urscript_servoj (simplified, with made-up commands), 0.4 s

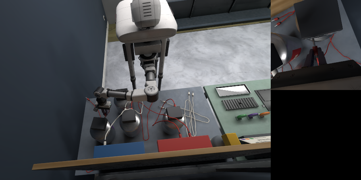R joints -2 103 91 109 -83 -87 -97, 591 -393 963, 31 -7 -95, -20 -98 1, 15. Torso joints 639. Base. Camera 1007 -96 1910, -54 -3 -84, 8 99 -9
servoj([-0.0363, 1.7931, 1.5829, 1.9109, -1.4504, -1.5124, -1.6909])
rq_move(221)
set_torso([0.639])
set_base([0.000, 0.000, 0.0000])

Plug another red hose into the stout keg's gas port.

servoj([-0.0362, 1.7934, 1.5826, 1.9041, -1.4482, -1.5140, -1.6867])
rq_move(255)
set_base([0.000, 0.000, 0.0001])
